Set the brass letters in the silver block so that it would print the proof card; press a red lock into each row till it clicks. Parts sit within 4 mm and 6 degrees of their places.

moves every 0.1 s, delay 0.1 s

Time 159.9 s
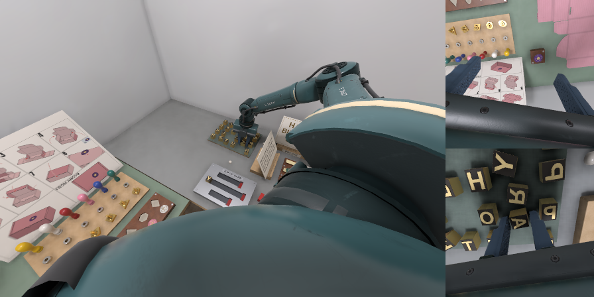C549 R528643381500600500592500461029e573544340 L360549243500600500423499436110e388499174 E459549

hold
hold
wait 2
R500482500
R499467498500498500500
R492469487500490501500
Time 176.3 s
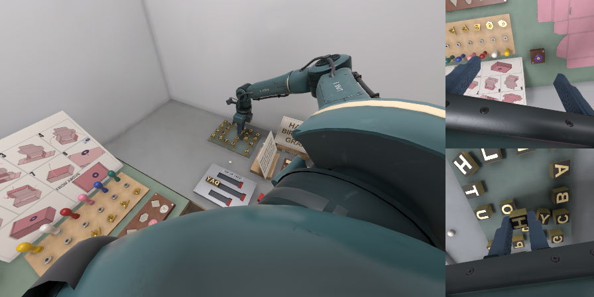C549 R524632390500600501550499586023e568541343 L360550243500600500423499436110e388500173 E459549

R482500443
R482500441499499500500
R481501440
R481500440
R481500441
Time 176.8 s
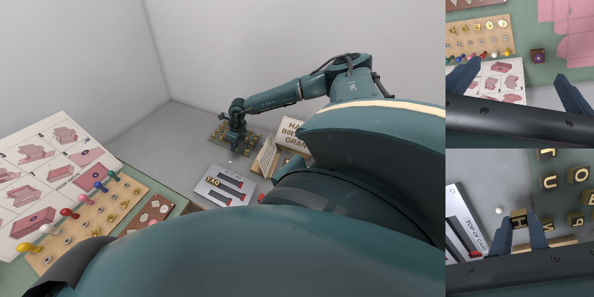C549 R514632360500600501550499587023e575539339 L360550243500600500423499436110e388500174 E459549

R481500440499499500500
R482501440
R482502444
R484505450
R488507460500500501500
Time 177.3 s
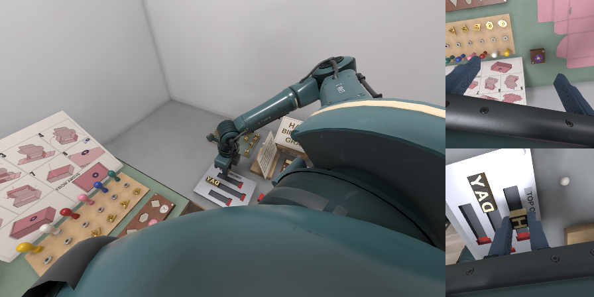C549 R504633329500600500549500587023e570542342 L360550243500600500423499436110e388500174 E459549

R492508474
R496508487
R498506495e493502502
Re495497502
hold
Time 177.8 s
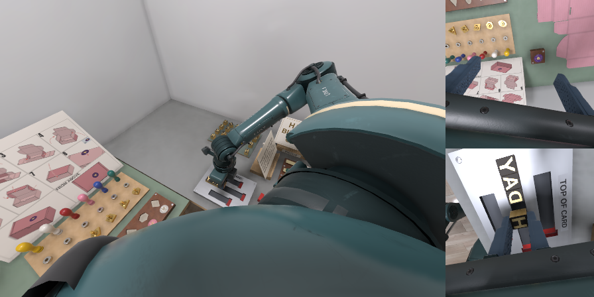C549 R501636319500600500549500587023e563545344 L360550243500600500423499436110e388499173 E459549

hold
R499506501494499501500
R497512501490499503500
R497511502492500503500
R499506501
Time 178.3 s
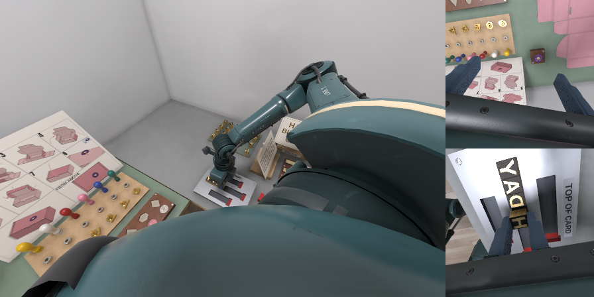C549 R501639320497600491548509587023e563545344 L360550243500600500423499436110e388499173 E459549

R500503502
R501502502501500499500
R501503501504500498500
R500504500506500497500
R499505500506500497500
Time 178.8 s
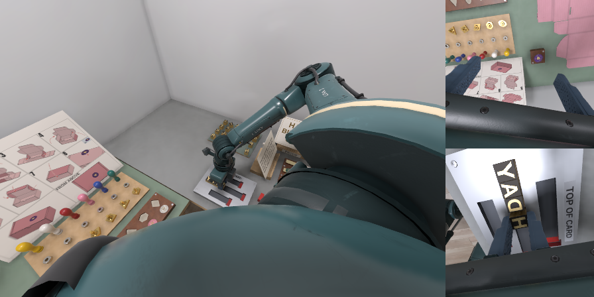C549 R501641320498600493548507587023e562546344 L360550243500600500423499436110e388499174 E459549

R499505500505500497500
R499503500
R498501501
hold
hold
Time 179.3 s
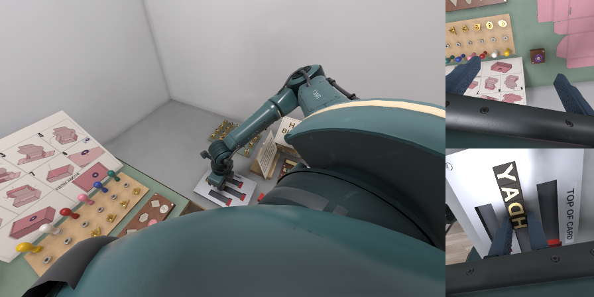C549 R500643321502600499548500588023e558548345 L360550243500600500423499436110e388499174 E459549

hold
R500501500500500500510
R500501500500500500507
hold
hold
R500493500
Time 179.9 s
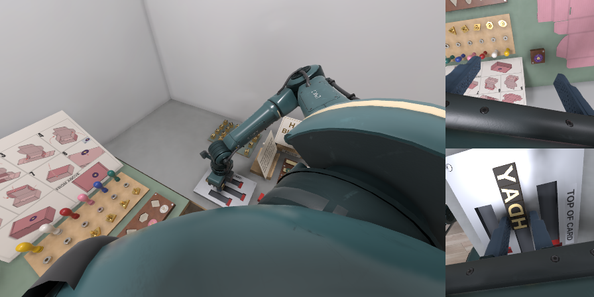C549 R500643321502600499548500588030e557548345 L360550243500600500423499436110e388499174 E459549

R500482500
R504478508500496500500
R511482523500489500500
R517489538500483500500
R522494548500478500500
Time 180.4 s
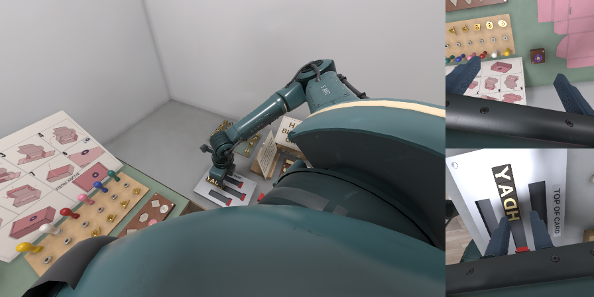C549 R502636325501600499542500591030e563543344 L360550243500600500423499436110e388499174 E459549

R525496554500475500500e526489490
R526497557500474500500e524495489
R526497558501474500500
R527498558500473500500
R526497558500473500500
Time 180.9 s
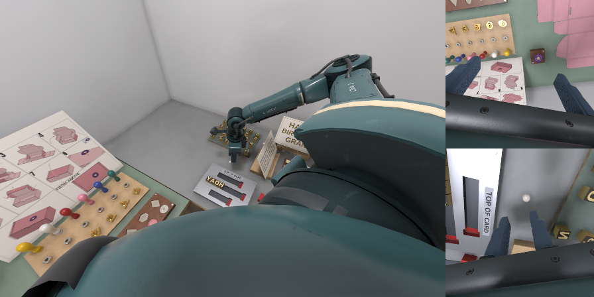C549 R515633353501600500500500600030e577540338 L360550243500600500423499436110e388499174 E459549

R526497558500472500500
R526497558501472500500
R525497557501473501500
R523500551500476500500
R521504544500479500500
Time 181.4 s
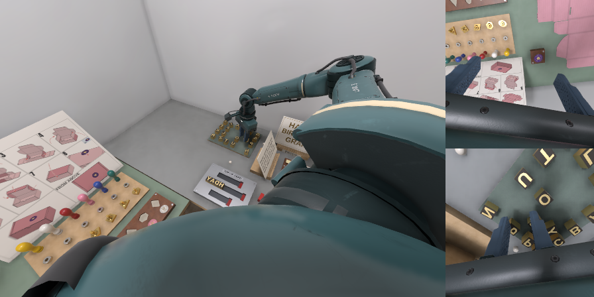C549 R530632386500600500450500587030e575541339 L360550243500600500423499436110e388499174 E459549

R515506532501484500500
R509508520501490500500
R503507509
R501504503
hold
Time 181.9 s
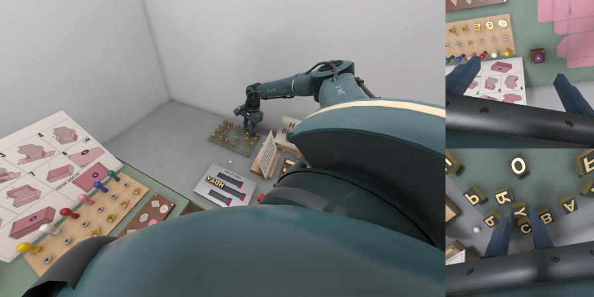C549 R536635397500600500434500575030e570544341 L360550243500600500423499436110e388499173 E459549

hold
R500508500
R500516500
R500520500
R500517500
